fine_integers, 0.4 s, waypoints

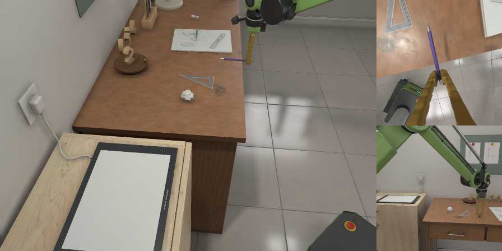R 882 -13 67, 0 -1 -100, 68 -73 0, 4. Camera 192 881 755, 55 -46 -70, -64 -77 0
88191,-1294,6655,29176,11508,-45,442

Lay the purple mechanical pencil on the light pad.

86871,5002,12655,29223,11541,-62,18
